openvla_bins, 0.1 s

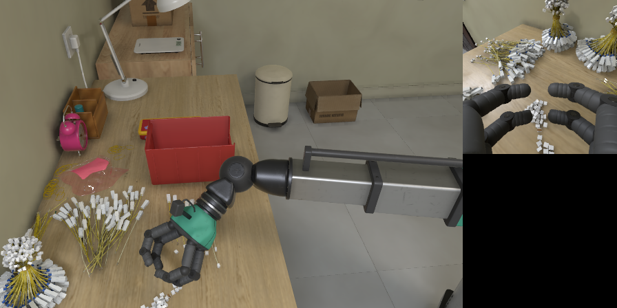R -143 227 709, -63 76 -16, -68 -44 58, 19, tips 18 -17 131, 18 17 130, -18 17 130, -18 -17 130. Camera 698, 0 -80 -60

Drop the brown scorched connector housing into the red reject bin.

128 133 132 128 128 128 37 128 128 128 128 128 128 128 128 128 128 128 128
